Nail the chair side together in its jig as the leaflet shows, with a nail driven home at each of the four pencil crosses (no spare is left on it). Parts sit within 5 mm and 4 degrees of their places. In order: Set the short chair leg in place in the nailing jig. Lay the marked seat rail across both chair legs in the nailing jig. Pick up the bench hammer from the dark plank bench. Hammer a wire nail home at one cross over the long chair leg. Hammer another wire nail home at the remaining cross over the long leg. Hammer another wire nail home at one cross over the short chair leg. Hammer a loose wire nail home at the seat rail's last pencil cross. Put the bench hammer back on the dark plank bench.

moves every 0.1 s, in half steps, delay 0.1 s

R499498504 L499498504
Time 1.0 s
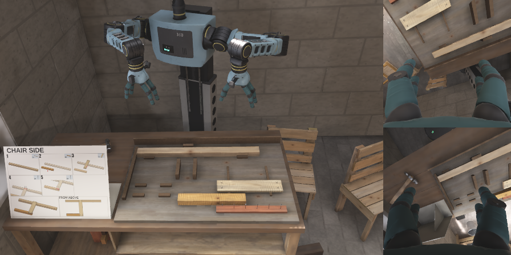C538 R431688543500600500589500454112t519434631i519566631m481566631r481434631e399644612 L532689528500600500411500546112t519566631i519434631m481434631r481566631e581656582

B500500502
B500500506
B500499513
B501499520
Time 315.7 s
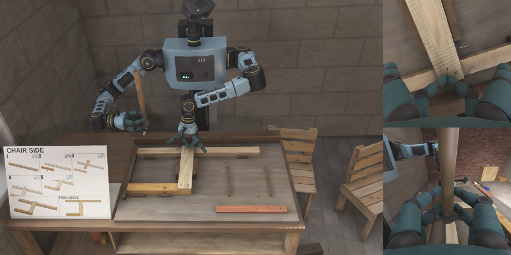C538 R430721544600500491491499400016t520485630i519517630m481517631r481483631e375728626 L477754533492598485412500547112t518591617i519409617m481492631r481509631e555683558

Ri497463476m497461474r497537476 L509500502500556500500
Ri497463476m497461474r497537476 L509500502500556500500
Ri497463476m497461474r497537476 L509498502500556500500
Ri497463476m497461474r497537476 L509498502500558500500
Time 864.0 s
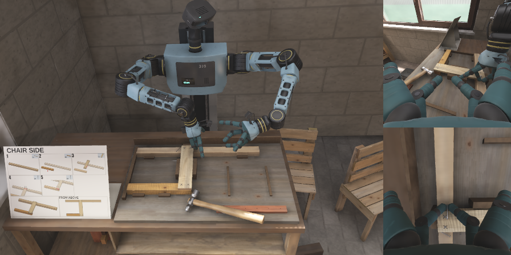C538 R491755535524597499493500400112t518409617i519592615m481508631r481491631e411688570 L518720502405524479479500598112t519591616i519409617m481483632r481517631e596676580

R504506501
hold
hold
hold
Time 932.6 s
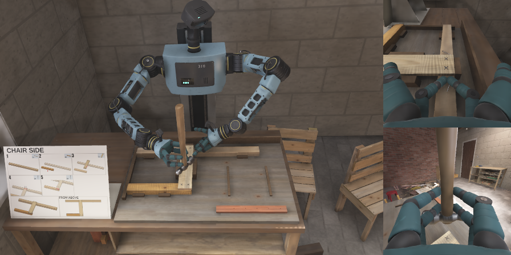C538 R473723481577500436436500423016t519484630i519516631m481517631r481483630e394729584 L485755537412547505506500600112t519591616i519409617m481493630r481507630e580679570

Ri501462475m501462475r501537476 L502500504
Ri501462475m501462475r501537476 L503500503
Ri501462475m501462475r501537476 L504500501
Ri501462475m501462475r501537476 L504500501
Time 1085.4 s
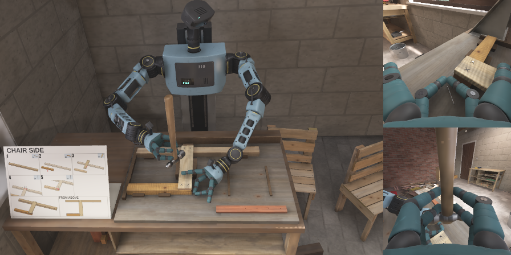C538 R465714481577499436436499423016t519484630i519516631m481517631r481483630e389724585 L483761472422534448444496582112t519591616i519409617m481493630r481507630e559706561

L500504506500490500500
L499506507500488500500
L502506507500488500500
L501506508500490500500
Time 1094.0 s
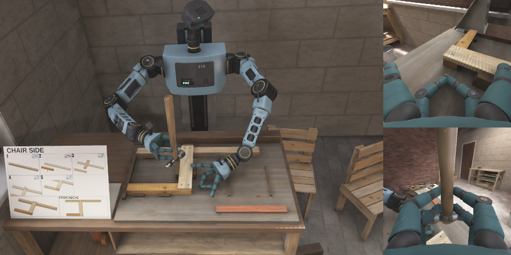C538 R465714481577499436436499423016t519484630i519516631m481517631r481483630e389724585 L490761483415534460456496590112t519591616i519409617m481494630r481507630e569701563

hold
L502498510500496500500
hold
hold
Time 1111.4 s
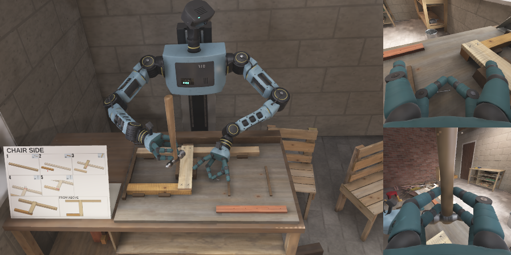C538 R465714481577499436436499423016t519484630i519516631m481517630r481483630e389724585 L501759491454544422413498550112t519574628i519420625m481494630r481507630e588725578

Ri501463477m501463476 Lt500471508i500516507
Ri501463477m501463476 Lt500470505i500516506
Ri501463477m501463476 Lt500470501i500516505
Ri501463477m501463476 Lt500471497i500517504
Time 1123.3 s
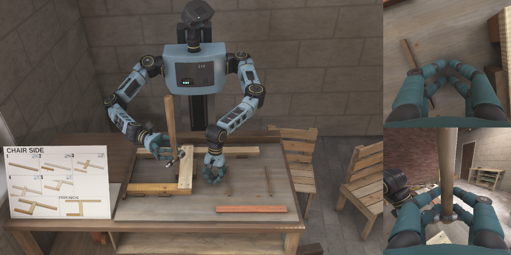C538 R465714481577499436436499423016t519484630i519516631m481517630r481483630e389724585 L504765491494598482406500534004t519510631i519490631m481492631r481509632e556707561

L508500518500496500500r500497499
L508500518500496500500
L507500516500496500500r500499498
L506498518
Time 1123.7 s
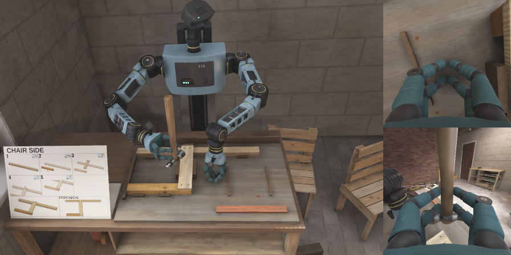C538 R465714481577499436436499423016t519484630i519516631m481517630r481483630e389724585 L505765494494598482405500531004t519510631i519490631m481491631r481507631e560707561

L506498518500498500500r500502499
L506498518500498500500m500501501r500501501
L506498518m500501500r500501501
L507498516
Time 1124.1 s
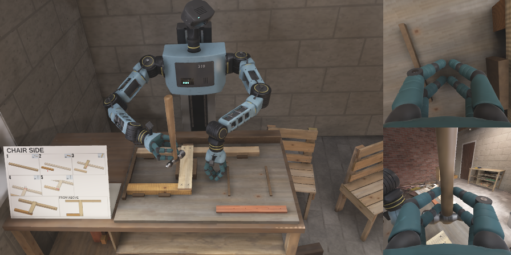C538 R465714481577499436436499423016t519484630i519516631m481517630r481483630e389724585 L506765496494598482405500530004t519510631i519490631m481492631r481508630e562707561

L506498518
L507498516500498500500
L506498518
Ri501463477m501463477r501537477 L504498517
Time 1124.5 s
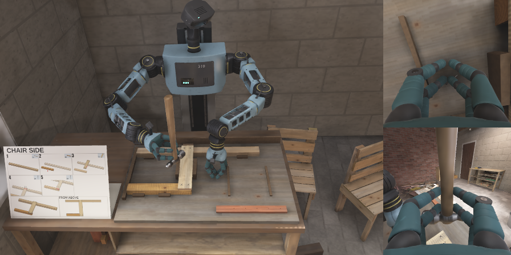C538 R465714481577499436436499423016t519484630i519516631m481517630r481483630e389724585 L506765499495598482404500530004t519510631i519490631m481492631r481508631e565707562

L505498512
hold
L500496500
L497496492
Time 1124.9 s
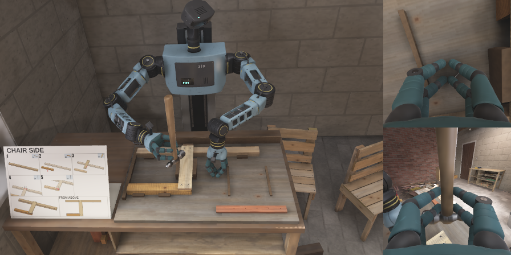C538 R465714481577499436436499423016t519484630i519516631m481517630r481483630e389724585 L507765500495598482404500529004t519510631i519490631m481492631r481508631e566707563

L493494484
L494494479
L493494478
L496496480
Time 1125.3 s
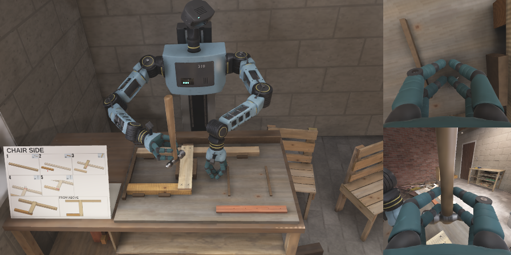C538 R465714481577499436436499423016t519484630i519516631m481517630r481483630e389724585 L506764497495598482404500529004t519510631i519490631m481492631r481508631e563707562

L496498489
hold
L500498500
hold
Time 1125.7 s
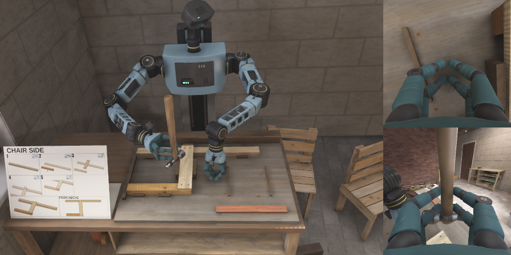C538 R465714481577499436436499423016t519484630i519516631m481517630r481483630e389724585 L505764494495598482404500529004t519510631i519490631m481492631r481508631e560706561

hold
L499498507501510498500
L498496514504520498500
L497496519507530498500
L496496520508536497500
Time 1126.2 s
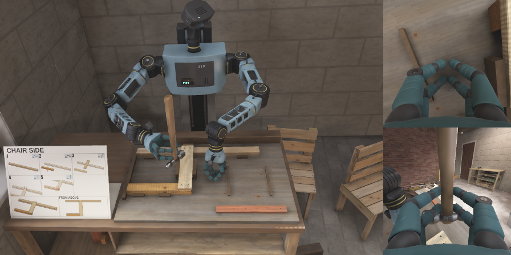C538 R465714481577499436436499423016t519484630i519516631m481517630r481483630e389724585 L505764496494599485408500539004t519510631i519490631m481492631r481508631e560706561

L496498520510540495500
L495498522510540495500
L496498520507536495500
L497498519505532497500
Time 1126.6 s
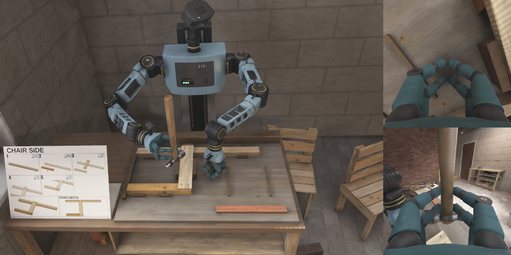C538 R465714481577499436436499423016t519484630i519516631m481517630r481483630e389724585 L504764499494599491418500557004t519510631i519490631m481492631r481508631e559706561

L498500517504530495500
L497502516504530495500
L496502517503530497500
L496502517503528497500
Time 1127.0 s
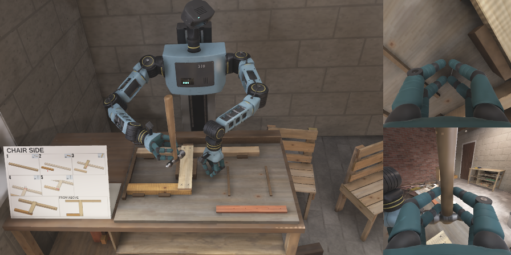C538 R465714481577499436436499423016t519484630i519516631m481517630r481483630e389724585 L503764502495600495432501574004t519510631i519490631m481492631r481508631e558706561

L498500517503526497500
L498500514503522497500
L499500510503516500500
hold
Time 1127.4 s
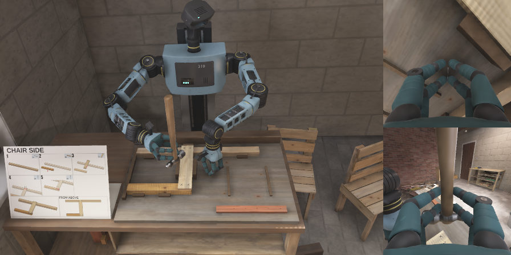C538 R465714481577499436436499423016t519484630i519516631m481517630r481483630e389724585 L502764504496600497444500583004t519510631i519490631m481492631r481508631e558706561

L502498504500502500500
hold
hold
Lt500497499i500504499m500501499r500498499
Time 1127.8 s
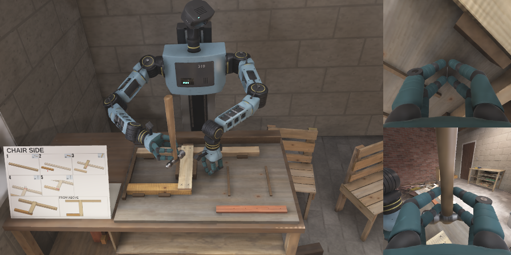C538 R465714481577499436436499423016t519484630i519516631m481517630r481483630e389724585 L502764504496600497444500583001t519509631i519491631m481493631r481508631e558706561

hold
Li500503499
hold
Lt500499500
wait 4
L502500504
L502502504
hold
L500502503
hold
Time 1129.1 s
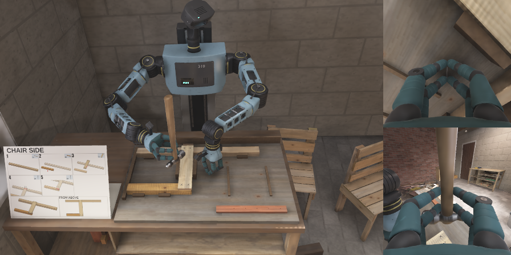C538 R465714481577499436436499423016t519484630i519516631m481517630r481483630e389724585 L502765504496600497444500583000t519507631i519493630m481493630r481507630e558706561

hold
hold
L502500504
hold
hold
L500500503
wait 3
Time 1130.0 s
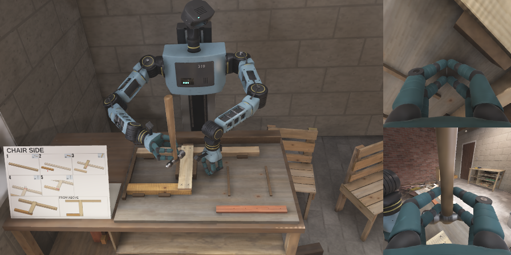C538 R465714481577499436436499423016t519484630i519516631m481517630r481483630e389724585 L502765504496600497444500583000t519507631i519493630m481493630r481507630e558707561

hold
L502500504
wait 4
L502500501
hold
Lr500498500
Lr500497500
Ri501463476m501463477r501537476 L502500504500500500500r500496499
Lr500496499
L503500503r500496498
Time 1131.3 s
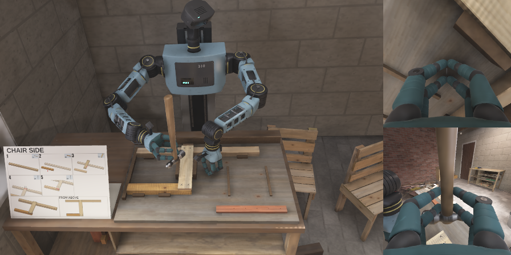C538 R464714481577499436436499423016t519484630i519516631m481517630r481483630e389724585 L502766504496600497444500583000t519507631i519493630m481492630r481506630e558707561

L505500504
L508500507r500498499
L511500509r500500499
L512500510m500503500r500501500
L513500509m500504500
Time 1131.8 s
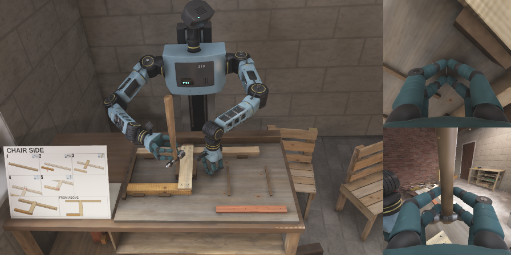C538 R465714481577499436436499423016t519484630i519516631m481517630r481483630e389724585 L503766505497600497444500583000t519507631i519493630m481492630r481506630e559707561

L513500509m500505500
L511500509500498500500m500505499r500499500
L512500510500494500500m500502499
L512500510500490500500m500499499r500498500
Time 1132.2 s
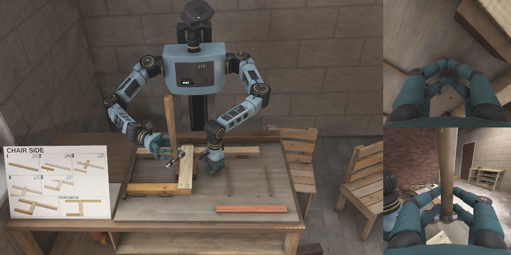C538 R465714481577499436436499423016t519484630i519516631m481517630r481483630e389724585 L505766506497600497444500583000t519507631i519493630m481496630r481507630e562707561

L512498510500488500500m500496500
L511498509500488500500m500493500
L511498509500488500500r500500501
L512500510500486500500m500499500r500501500
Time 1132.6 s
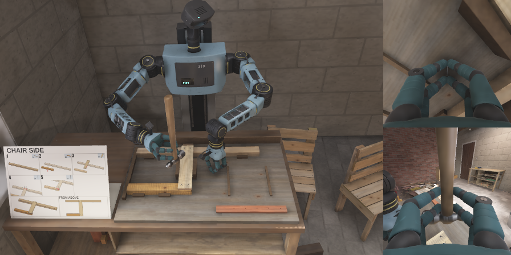C538 R465714481577499436436499423016t519484630i519516631m481517630r481483630e389724585 L507766507497600497438500578000t519507631i519493630m481492630r481505630e565707562

L512500510500486500500m500502501r500502500
L511500509500488500500r500503500
L509498508500490500500m500503500r500503500
L508500507m500504500
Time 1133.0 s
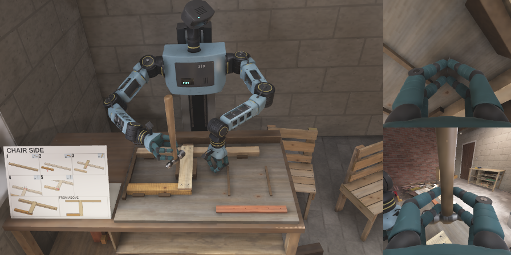C538 R465714481577499436436499423016t519484630i519516631m481517630r481483630e389724585 L509766508497600497432501574000t519507631i519493630m481492630r481507630e567707563

Lm500504499
Lm500504499r500498500
hold
Lm500502499r500495500
Lm500500499r500493499
L502498501m500499500r500492499
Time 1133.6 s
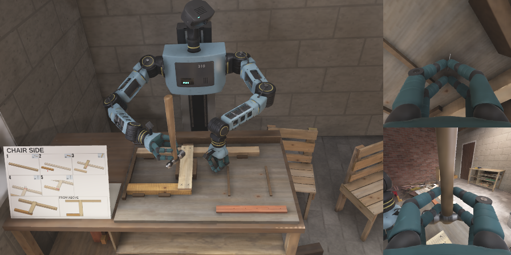C538 R464714481577499436436499423016t519484630i519516631m481517630r481483630e389724585 L509766509497600497431500572000t519507631i519493630m481494630r481508631e567707563

L502494501r500491498
L502490501499498502500r500493497
L499486502499494502500r500499498
L497488497499478502500r500501499
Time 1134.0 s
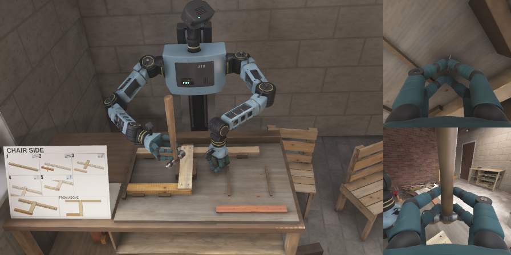C538 R465714481577499436436499423016t519484630i519516631m481517630r481483630e389724585 L509764509497600497430500571000t519507631i519493630m481491631r481504630e568706563

L494490492500462500500r500502500
L490492487500448500500r500501500
L489492485500442500500
L489490485497440500500
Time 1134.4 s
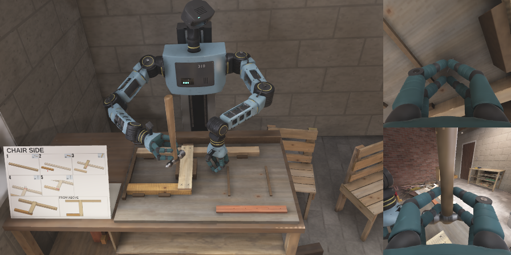C538 R465714481577499436436499423016t519484630i519516631m481517630r481483630e389724585 L508763506498600496413500549000t519507631i519493630m481492631r481507631e564706562

L489490485497440500500
L489492485497440500500
L487494484499440502500
L489496485500438503500
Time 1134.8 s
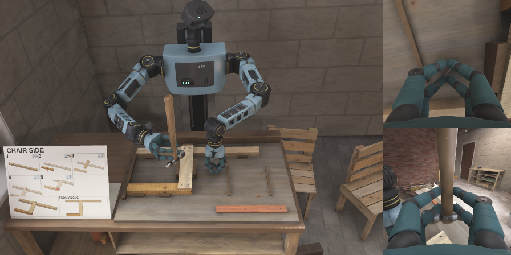C538 R465714481577499436436499423016t519484630i519516631m481517630r481483630e389724585 L506762504499600495402500518000t519507631i519493630m481492631r481507631e561705561

L489498488499438504500
L491500489498438506500
Ri501463477m501463477r501537476 L491500489498440506500
L489502491499440507500
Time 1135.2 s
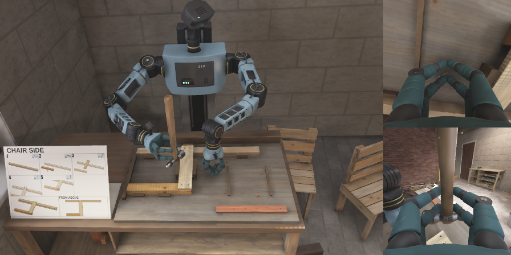C538 R465714481577499436436499423016t519484630i519516631m481517630r481483630e389724585 L503762500499600494403497475000t519507631i519493630m481492631r481507631e556706560

L489502491499442507500
L491502492500450506500
L494500495499460504500
L497500497499476502500
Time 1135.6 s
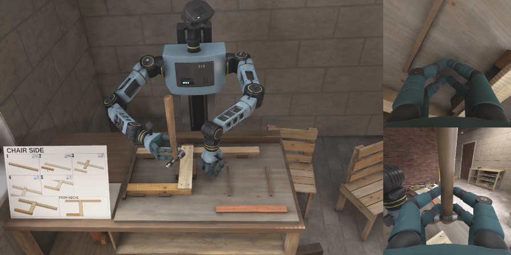C538 R465714481577499436436499423016t519484630i519516631m481517630r481483630e389724585 L501763498497600494416494446000t519507631i519493630m481492631r481507631e554706560

hold
hold
hold
L502498504t500509500i500491500m500495500r500506500
Lt500515500i500492500
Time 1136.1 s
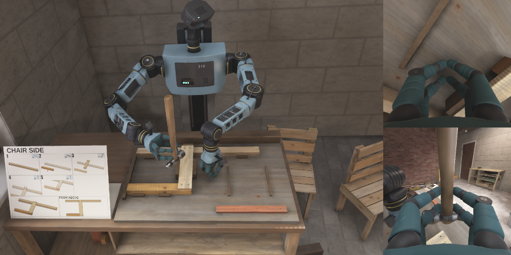C538 R465714481577499436436499423016t519484630i519516631m481517630r481483630e389724585 L501763498497600493419494442001t519509631i519492630m481492631r481508631e553706560

Lt500523504i500484504
Lt500529503i500484503m500498500
Lt500529501i500484503
Lt500529497i500484501
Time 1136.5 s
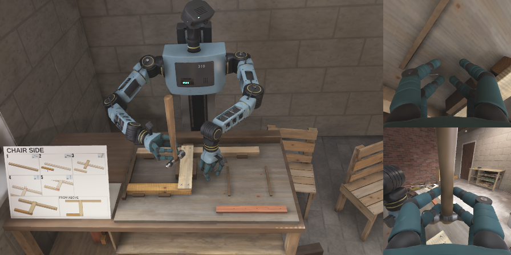C538 R465714481577499436436499423016t519484630i519516631m481517630r481483630e389724585 L501763498497600493419494442042t519535634i519477633m481488631r481512631e553706560

Lt500529494i500484501
Lt500528491i500484500
Lt500524490i500484499
Lt500518491i500484498
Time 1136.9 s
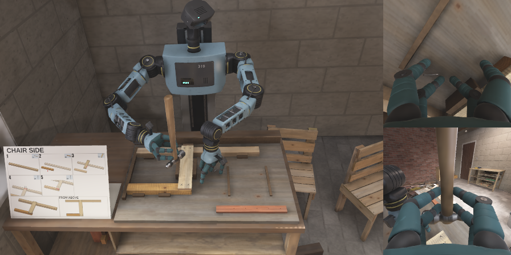C538 R465714481577499436436499423016t519484630i519516631m481517630r481483630e389724585 L501763498497600493419494442096t519571627i519459634m481488631r481513631e553706560

Lt500513493i500484497
Lt500510494i500484496
Lt500508494i500484495
Li500484494m500506499r500494499
